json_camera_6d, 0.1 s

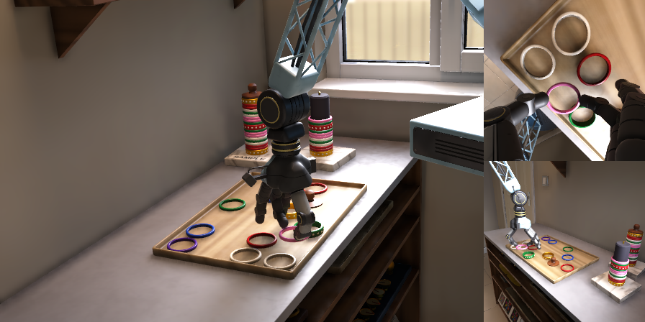R 106 148 1450, 8 94 32, -38 -27 88, 52, tips 0 -39 163, 30 100 174, 0 36 166, -30 105 172. Camera 671, -8 -94 -33
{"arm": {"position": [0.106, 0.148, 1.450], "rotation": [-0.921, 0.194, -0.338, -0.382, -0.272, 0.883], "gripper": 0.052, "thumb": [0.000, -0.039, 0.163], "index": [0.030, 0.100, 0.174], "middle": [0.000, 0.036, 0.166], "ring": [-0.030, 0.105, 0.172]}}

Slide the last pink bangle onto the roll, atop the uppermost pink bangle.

{"arm": {"position": [0.109, 0.113, 1.458], "rotation": [-0.892, 0.214, -0.398, -0.445, -0.258, 0.858], "gripper": 0.037, "thumb": [0.000, -0.031, 0.160], "index": [0.030, 0.095, 0.176], "middle": [0.000, 0.023, 0.162], "ring": [-0.030, 0.101, 0.174]}}
